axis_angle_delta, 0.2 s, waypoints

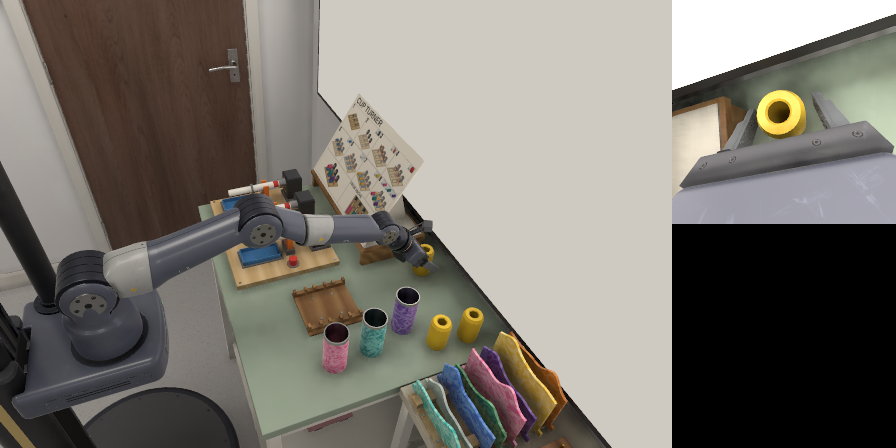R 896 -2 50, 71 -1 -71, 0 -100 0, 78. Base. Camera 260 -776 977, 31 70 -65, 93 -37 5

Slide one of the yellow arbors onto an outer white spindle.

rotation: 0.24 -0.21 -0.95 0.1; gripper: 2.1
base: 0.0 0.0 0.0
